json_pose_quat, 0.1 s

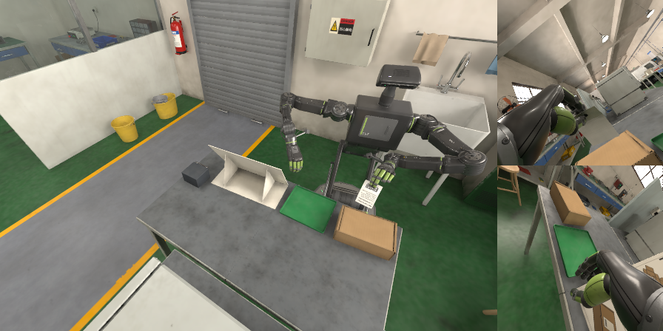R 398 -374 911, 3 3 -100, 80 60 4, 26, tips 15 26 124, 21 67 126, 4 67 125, -12 68 121, -27 70 109. L 509 -4 1019, 84 -28 -47, -45 14 -88, 0, tips 14 -42 123, 24 -51 125, 7 -52 125, -10 -43 56, -22 -42 51. Base. Camera 1361 -246 1825, -67 -29 -69, -37 93 -3
{"right": {"position": [0.398, -0.374, 0.911], "rotation": [0.006, 0.448, 0.894, 0.021], "gripper": 0.026, "thumb": [0.015, 0.026, 0.124], "index": [0.021, 0.067, 0.126], "middle": [0.004, 0.067, 0.125], "ring": [-0.012, 0.068, 0.121], "little": [-0.027, 0.070, 0.109]}, "left": {"position": [0.509, -0.004, 1.019], "rotation": [0.301, -0.504, 0.693, -0.419], "gripper": 0.000, "thumb": [0.014, -0.042, 0.123], "index": [0.024, -0.051, 0.125], "middle": [0.007, -0.052, 0.125], "ring": [-0.010, -0.043, 0.056], "little": [-0.022, -0.042, 0.051]}, "base": [0.000, 0.000, 0.000]}

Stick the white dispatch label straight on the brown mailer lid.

{"right": {"position": [0.434, -0.338, 0.915], "rotation": [0.015, 0.432, 0.900, 0.054], "middle": [0.004, 0.068, 0.126], "little": [-0.027, 0.069, 0.109]}, "left": {"position": [0.568, -0.002, 1.011], "rotation": [0.323, -0.541, 0.664, -0.401], "thumb": [0.015, -0.064, 0.113], "index": [0.020, -0.039, 0.120], "middle": [0.005, -0.039, 0.118], "ring": [-0.010, -0.042, 0.056], "little": [-0.021, -0.041, 0.051]}}
